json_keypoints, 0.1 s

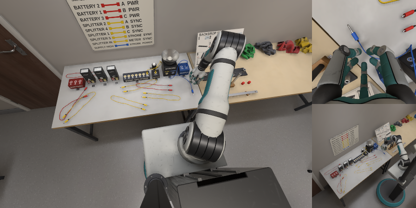R 601 -249 854, -1 11 -99, 100 3 0, 31, tips 0 -24 147, 23 -8 146, 14 19 146, -14 19 147, -23 -7 147. Base. Camera 5 175 1741, 44 -7 -90, -17 -99 0
{"arm": {"points": [602.1, -262.9, 973.4, 575.8, -249.9, 854.3, 626.8, -248.7, 854.1], "thumb": [0.0, -23.5, 146.8], "index": [22.6, -7.5, 146.2], "middle": [14.0, 19.0, 146.3], "ring": [-13.6, 19.1, 146.8], "little": [-23.0, -6.9, 146.8]}, "base": [0.0, 0.0, 0.000]}

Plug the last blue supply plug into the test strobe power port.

{"arm": {"points": [583.4, -252.2, 937.1, 542.7, -246.8, 821.5, 592.7, -249.3, 814.8], "thumb": [0.0, -23.4, 146.8], "index": [22.3, -7.5, 146.2], "middle": [14.5, 19.5, 146.5], "ring": [-13.5, 19.1, 146.9], "little": [-21.9, -6.9, 146.7]}, "base": [0.0, -0.1, 0.000]}
